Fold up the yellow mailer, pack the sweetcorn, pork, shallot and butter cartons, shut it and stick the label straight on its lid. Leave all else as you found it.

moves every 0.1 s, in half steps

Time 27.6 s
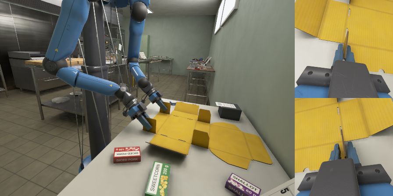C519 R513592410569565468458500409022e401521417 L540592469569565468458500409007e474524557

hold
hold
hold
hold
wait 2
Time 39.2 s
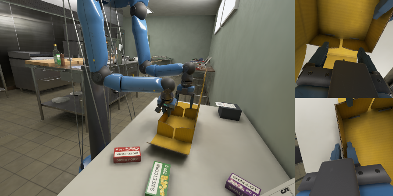C519 R537589446513586550591509460025e450532423 L564581458500600500409500542079e503530509

hold
R502502500500502500500
R499476496497502496500
R495430493494500489500
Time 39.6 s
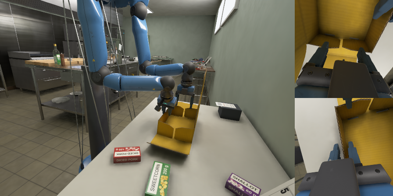C519 R537585445516586548591507459025e449532424 L564581458500600500409500542079e503530509

R491418473488510492487
R488444441481526507500
R484474417479538518500
R483492412477544522500
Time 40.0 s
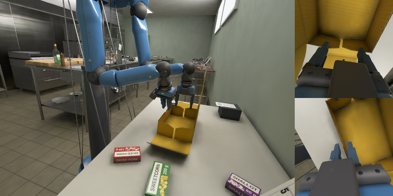C519 R534574431519593532580505440014e445532424 L564581458500600500409500542079e503530509

R483500410476546524500
R483502410478544524500
R483502410477544522500
R481500410477544522500
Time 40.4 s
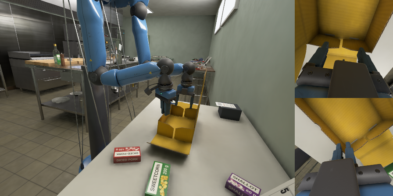C519 R529574412510599511554504416012e447532423 L564581458500600500409500542079e503530509

R480502406481546521500
R483506401487550518500
R485510399494552511500
R487512397499554506500
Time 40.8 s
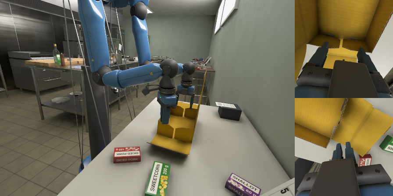C519 R526575390501600503519502402012e453532420 L564581458500600500409500542079e503530509

R487516397503554504500
R488516394504554501500
R490518394504554499500
R491522396502554500500
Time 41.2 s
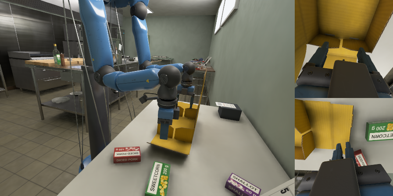C519 R523579368502600506478506403012e458530413 L564581458500600500409500542079e503530509

R492544416502544502500
R496580450502526500500
R498578478500512500500
R499538494
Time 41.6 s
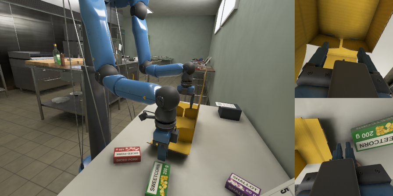C519 R522593358503600507461508408012e462529408 L564581458500600500409500542079e503530509

hold
R500502500
hold
R502512502
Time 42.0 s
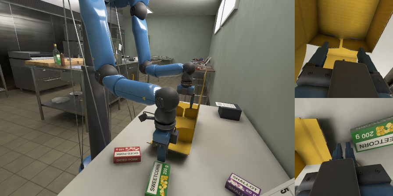C519 R522593358503600506461507408012e461529408 L564581458500600500409500542079e503530509

R505528505
R508528513506500497500
R512510522515500493500
R513496528523500490506
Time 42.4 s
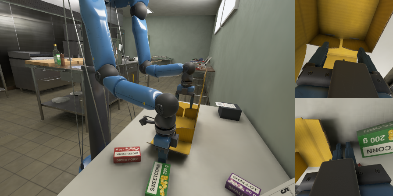C519 R524597362506599514461515409012e462529407 L564581458500600500409500542079e503530509

R513488530525500490500
R514486532523500490518
R514484532521500490500
R513482530521500492515
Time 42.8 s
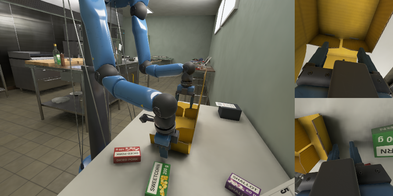C519 R527594369514594531463534413037e462528406 L564581458500600500409500542079e503530509

R512482524523500492500
R512480522525500490500
R512474522525500490500
R513468526523500490500
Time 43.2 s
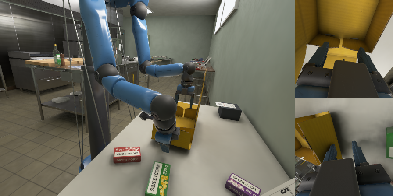C519 R529588374520586547466551421043e463528404 L564581458500600500409500542079e503530509

R513464530523500490500
R516466536519500493500
R519470539511500494500
R521474543505502495500
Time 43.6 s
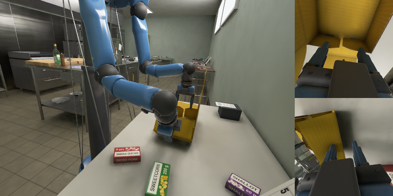C519 R532581382525579556469561427044e462528405 L564581458500600500409500542079e503530509

R524476545501506492500
R526480546494508489500
R526486548490510489500
R526492548487510492500
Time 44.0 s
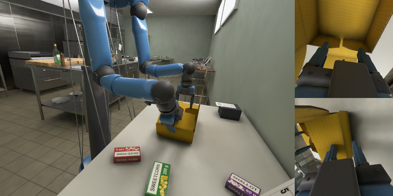C519 R538577392534580550468560426044e457530413 L564581458500600500409500542079e503530509

R525498542481510493500
R521502531475510494500
R518506525469510495500
R517510517466510493500
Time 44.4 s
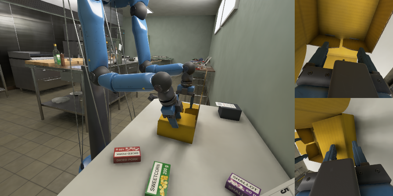C519 R542578399541587529465544418044e450532420 L564581458500600500409500542079e503530509

R513514508466510491500
R511518502464508492500
R508524499464508492500
R508528497464506492500
